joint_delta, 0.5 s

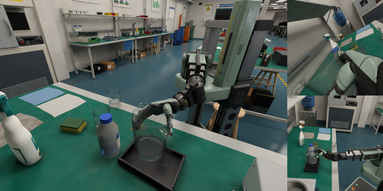R joints -57 88 59 47 112 45 -27, 534 511 939, 57 74 -35, 79 -61 -1, 96, tips 14 -14 122, 20 107 122, 3 103 126, -13 101 122. Torso joints 503. Camera 651 840 1242, -23 -85 -47, -97 26 1

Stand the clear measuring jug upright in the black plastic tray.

R492498500500507516490493t496532503i500486504m502468498r501489501
